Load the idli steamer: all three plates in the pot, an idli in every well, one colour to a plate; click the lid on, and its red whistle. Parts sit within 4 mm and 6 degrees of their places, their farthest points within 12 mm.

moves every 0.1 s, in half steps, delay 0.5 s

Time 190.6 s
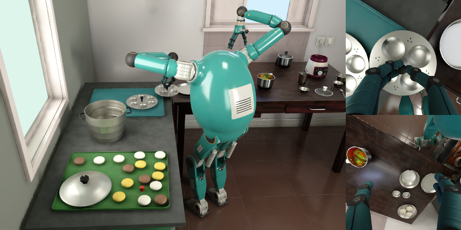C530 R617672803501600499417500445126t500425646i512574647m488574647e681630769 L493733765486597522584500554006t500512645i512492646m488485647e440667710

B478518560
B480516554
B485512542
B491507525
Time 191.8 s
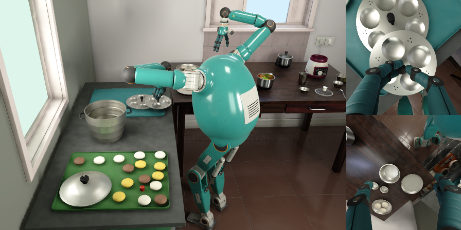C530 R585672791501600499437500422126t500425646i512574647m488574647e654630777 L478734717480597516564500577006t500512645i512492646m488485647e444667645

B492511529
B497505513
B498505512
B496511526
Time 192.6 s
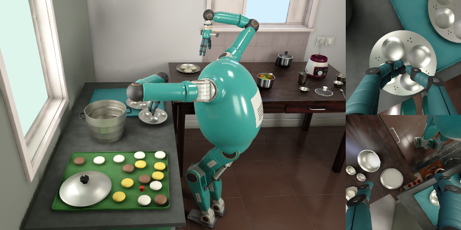C530 R557671772501600500459500409126t500425646i512574647m488574647e629630777 L473733674476597511543500590006t500512645i512492646m488485647e457667598

B491522550
B494515536
B497507518
hold
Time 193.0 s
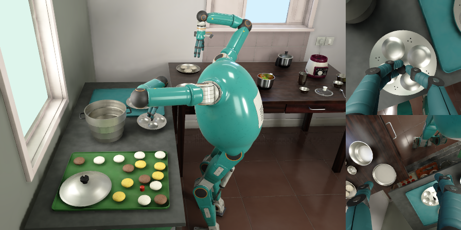C530 R542672759501600500472500404126t500425646i512574647m488574647e610630773 L472733650475597508529500596006t500512645i512492646m488485647e469667570

hold
hold
hold
hold
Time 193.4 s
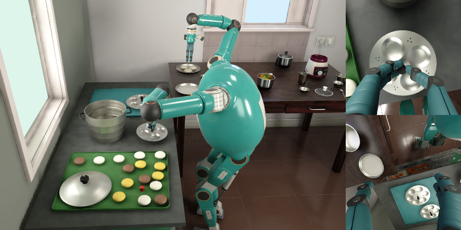C530 R529671744501600500485501401126t500425646i512574647m488574647e597630769 L474733626474596505516500599006t500512645i512492646m488485647e480667550

hold
hold
L496508498
L492516494
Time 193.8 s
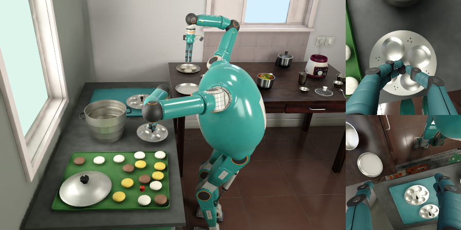C530 R529672745501600500485500401126t500425646i512574647m488574647e597630769 L474733627474597504516500599006t500512645i512492646m488485647e480667551

L491526491500498500500
L490532493
L494530495
L498520499
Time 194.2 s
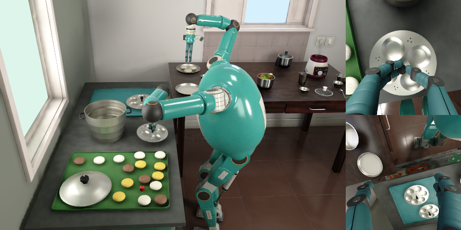C530 R529672745501600500485500401126t500425646i512574647m488574647e597630769 L474734627474597504516500599006t500512645i512492646m488485647e480667551

L500510500
L500504500
hold
hold
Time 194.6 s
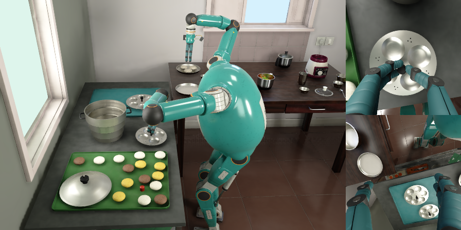C530 R529672745501600500485500401126t500425646i512574647m488574647e597630769 L472740626474597504515500599006t500512645i512492646m488485647e480671550

Lt500488495i500508497m500513495
Lt500499500i500501500m500501500
Lt500501500i500499500m500499500
Lt500503500i500497500m500498500
Lt500503500i500496500m500497500
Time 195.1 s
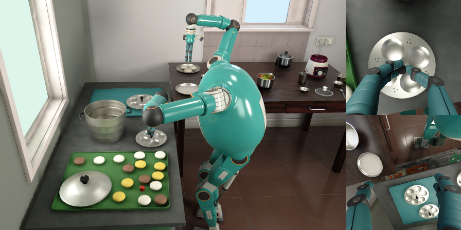C530 R529672745501600500485500401126t500425646i512574647m488574647e597630769 L472741626474597504515500599008t500513646i512491646m488485647e480672550

Lt500508500i500489500m500492500
Lt500517500i500478500m500482500
Lt500523500i500474500m500477500
Lt500520500i500478501m500482500
Li500487500m500490499
Lm500497500
hold
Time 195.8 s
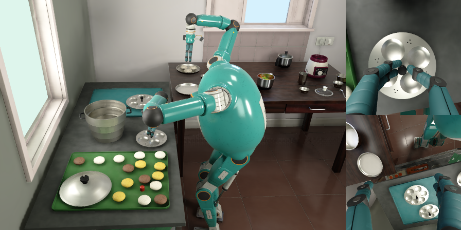C530 R529672745501600500485500401126t500425646i512574647m488574647e597630769 L472742626474597504515500599019t500519646i512485646m488479647e480672550

L499492497
L498478495500498500500
L493462481499494497500
L486454460501486494500
